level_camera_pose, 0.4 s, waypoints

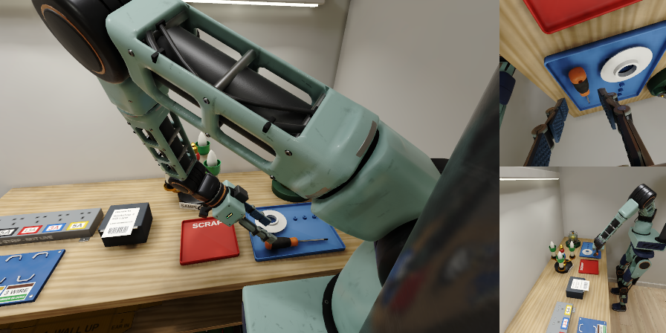R 58 494 485, 70 71 12, -15 -1 99, 55. Base. Camera 580, 1 51 86, 100 -2 0
R514623371570571512485499599055 B500500500

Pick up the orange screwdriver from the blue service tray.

R515626372570571512484498599055
